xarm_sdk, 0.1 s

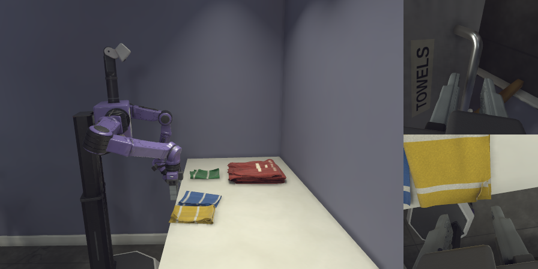R 309 -404 923, 0 0 -100, -26 -97 0, 50. L 419 210 714, 62 -17 -76, -74 20 -65, 28. Base. Camera 171 -1565 1456, 23 95 -21, 97 -24 -3
right.set_servo_cartesian([309.0, -403.7, 922.8, 179.9, 0.2, -15.1])
right.set_gripper_position(456)
left.set_servo_cartesian([419.0, 210.0, 713.9, -139.8, 0.1, -105.4])
left.set_gripper_position(255)
base.move(0.0, 0.0, 0.0)

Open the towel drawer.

right.set_servo_cartesian([309.1, -403.6, 922.8, 179.9, 0.2, -15.1])
left.set_servo_cartesian([428.9, 207.1, 700.9, -139.9, -0.3, -105.4])
